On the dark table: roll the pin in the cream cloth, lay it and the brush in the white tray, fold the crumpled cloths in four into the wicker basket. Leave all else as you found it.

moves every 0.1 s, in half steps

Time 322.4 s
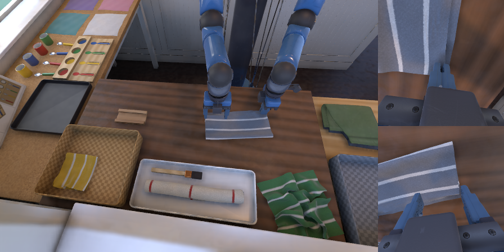C561 R518664351500600500400500507070e516613430 L571675362500600500507500600004e607620433

R555508486 L520448497498500500506
R559508484 L533454486494500500500
R559510486 L546462473490498501511
R557514488 L552466468488498501500
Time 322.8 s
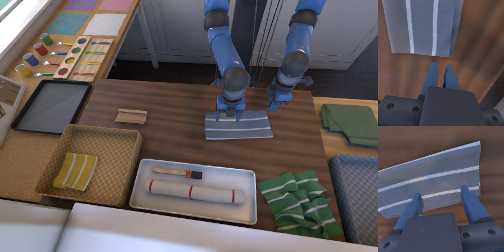C561 R531666347500600500400500507070e521611426 L578665359500600496507504600015e609620434

R553518490500500500500 L552468466488498501504
R542520493 L552468466488498501500
R526518496 L552468466488498503505
R512512499 L552468468488496503500
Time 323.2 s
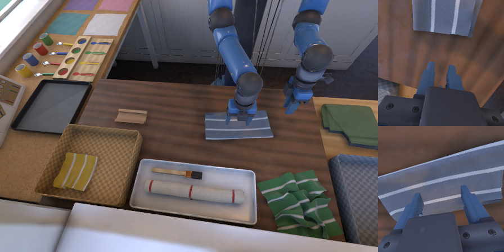C561 R540670346500600500400500507070e524609424 L590658351498599486505514599024e613621433

L550468469488496501505
L550468469488498501500
L550470469488498501503
L540474475490498501500
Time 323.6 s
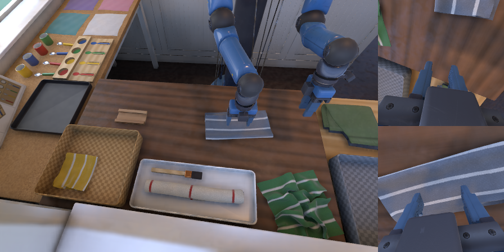C561 R540671346500600500400500507070e525609424 L601651345497597478503522597032e616620432

L529480482494498500500
L515488489
hold
hold
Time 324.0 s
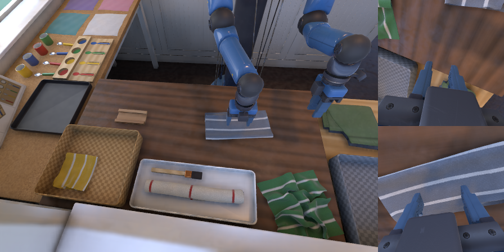C561 R540671346500600500400500507070e525609424 L605649342497597475502525597032e617620431

hold
hold
L500500502
hold
L500500502
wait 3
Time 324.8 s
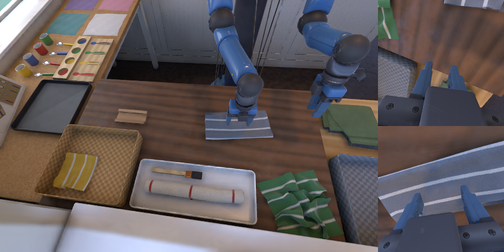C561 R540671346500600500400500507070e525609424 L605649342498597475502525597032e617620431

R502504504500498500500
R505508508500494500500
R505512512500492500500
R505516514500490500500
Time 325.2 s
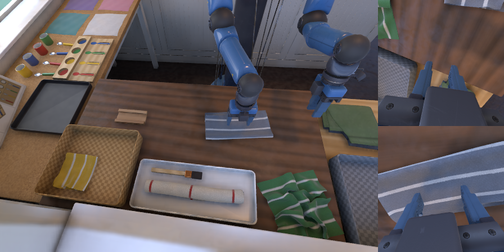C561 R541672347500600500400500504070e525610425 L605649342498597475502525597032e617620431

R505522510
R502524504
R500520500
R500514500
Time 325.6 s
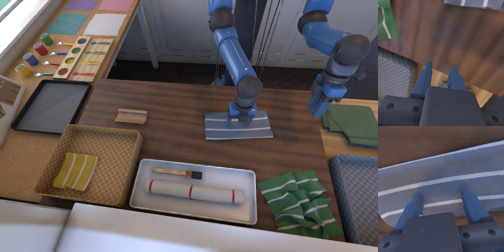C561 R541677348500600500400500501070e525610426 L605649342498597475502525597032e617620431

hold
hold
hold
R500502500
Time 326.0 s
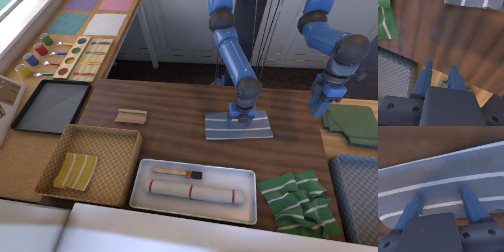C561 R541678348500600500400500501070e525610426 L605649342498597475502525597032e617620431

R500504500
R500506500
R500506500
R500506500
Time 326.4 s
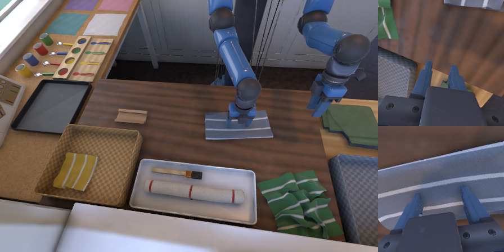C561 R541679348500600500400500501070e525610426 L605649342498597475502525597032e617620431

hold
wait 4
R500506502500500500495
hold
hold
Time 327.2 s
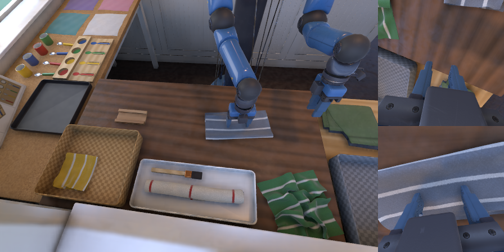C561 R541679348500600500400500501070e525610426 L605649342498597475502525597032e617620431

hold
hold
hold
R500506502500500500495
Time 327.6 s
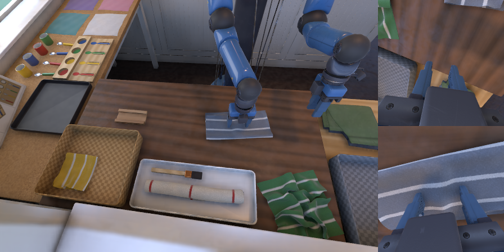C561 R541679348500600500400500501061e525610426 L605649342498597475502525597032e617620431

hold
R500506500
hold
R500506502500500500495
hold
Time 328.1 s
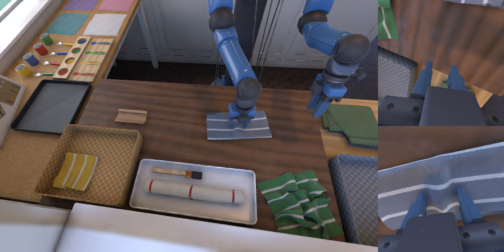C561 R541679348500600499400500501057e525610426 L605649342498597475502525597032e617620431

hold
hold
R498504502502500500495
hold
R500506500
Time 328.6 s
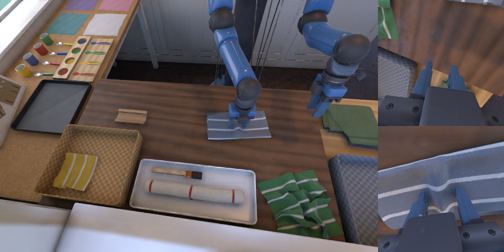C561 R541679348500600500400500501052e525610426 L605649342498597475502525597032e617620431

hold
R500506502500500500495
R500504502
hold
